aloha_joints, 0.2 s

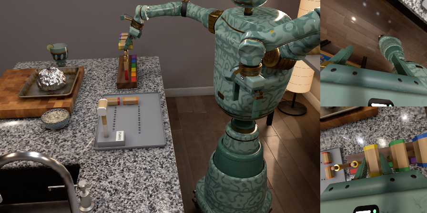R joints 92 86 -82 107 97 -84 63, 478 -505 197, 48 -14 -87, -27 -96 0, 34. L joints 18 135 -13 127 153 -82 41, 297 402 273, 0 0 -100, 0 -100 0, 110. Torso joints 384. Base. Camera 869 1189 837, -28 -81 -52, -94 34 -2
[0.319, 2.362, -0.234, 2.213, 2.668, -1.424, 0.722, 1.00, 1.610, 1.509, -1.437, 1.874, 1.693, -1.467, 1.102, 0.31, 0.384, 0.000, 0.000, 0.000]

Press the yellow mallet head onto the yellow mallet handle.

[0.318, 2.361, -0.234, 2.213, 2.668, -1.424, 0.723, 1.00, 1.604, 1.508, -1.440, 1.872, 1.685, -1.456, 1.099, 0.00, 0.385, 0.000, 0.000, 0.000]
